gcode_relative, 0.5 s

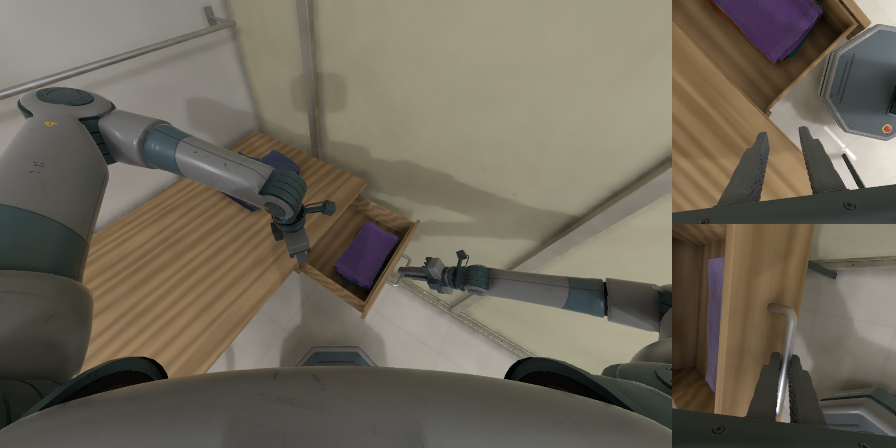R 465 -252 693, 40 58 -71, -40 -59 -70, 12. L 425 101 927, 8 3 -100, -94 -34 -9, 39. Base. Head 0 54. Camera 126 -2 1483, 58 0 -82, 0 -100 0

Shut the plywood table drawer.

T1 G91 G1 X23.3 Y35.7 Z-0.1 A0.0 B0.0 C0.0 S0.4
